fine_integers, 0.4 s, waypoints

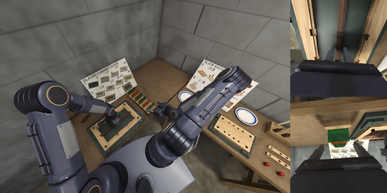R 352 -279 85, 78 25 -57, -30 95 0, 98. L 390 36 26, 0 -1 -100, 96 29 0, 28. Base. Camera 37 -36 768, 52 -27 -81, -46 -89 0
35164,-27949,8501,-3321,21614,1740,9773,38987,3579,2583,18630,25235,-72,2825,0,0,0

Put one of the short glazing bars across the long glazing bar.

35161,-27947,8502,-3323,21613,1735,9773,42465,7817,5197,17974,25747,-56,3225,0,-1,0
